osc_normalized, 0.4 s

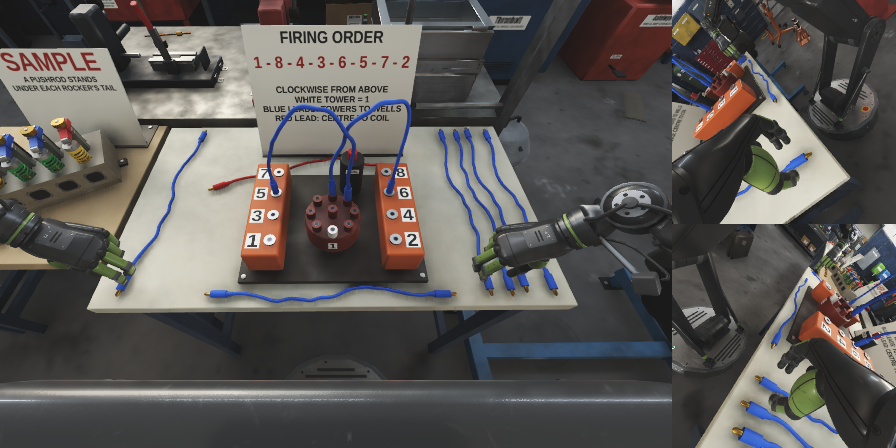R 309 -320 911, 1 -1 -100, 0 100 -1, 40, tips 15 19 124, 24 74 125, 6 74 125, -10 40 66, -21 39 59. L 306 447 910, 0 0 -100, 11 99 0, 41, tips 15 -19 125, 24 -75 125, 6 -75 125, -10 -41 66, -21 -39 60. Base. Head 0 57. Camera 91 0 1428, 54 0 -84, 0 -100 0

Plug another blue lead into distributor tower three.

[0.000, 0.000, 0.000, 0.000, 0.000, 0.000, 0.16, 0.000, 0.000, 0.000, 0.000, 0.000, 0.000, 0.000, 0.000, 0.000, 0.000, 0.000, 0.000, 0.000, 0.000, 0.000, 0.019, -0.008, -0.162, -0.002, -0.009, -0.013, 0.45, 0.001, -0.025, -0.002, 0.000, 0.037, 0.000, 0.000, 0.033, 0.000, 0.000, 0.000, 0.000, 0.000, 0.000, 0.000, 0.000, 0.000, 0.000, 0.000, 0.000]
